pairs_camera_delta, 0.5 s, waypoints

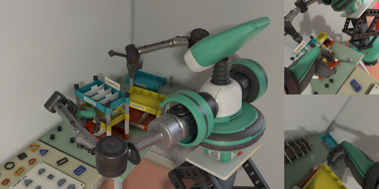R -56 -105 1567, -5 78 62, 14 -61 78, 5, tips 14 35 124, 25 55 126, 6 57 125, -10 43 56, -22 42 51. L -210 150 1214, 4 80 60, -80 38 -47, 24, tips 15 -27 124, 24 -66 126, 6 -67 125, -10 -41 66, -22 -39 59. Base. Camera 978, 3 -84 -53

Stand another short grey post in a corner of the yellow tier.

R: position x=+11 y=-32 z=-7 rotation rx=+0.0 ry=+2.1 rz=+1.4 grip=+25 thumb thumb_x=+1 thumb_y=-11 thumb_z=+0 index index_x=-1 index_y=+15 index_z=-1 middle middle_x=+0 middle_y=+13 middle_z=+0 ring ring_x=+0 ring_y=-2 ring_z=+6 little little_x=+1 little_y=-2 little_z=+5 | L: position x=+0 y=+0 z=+0 grip=-1 thumb thumb_x=+0 thumb_y=+0 thumb_z=+0 index index_x=+0 index_y=+0 index_z=+0 middle middle_x=+0 middle_y=+0 middle_z=+0 ring ring_x=+0 ring_y=+0 ring_z=+0 little little_x=+0 little_y=+0 little_z=-1 | base forward=+0 left=+0 turn_left=+0.0
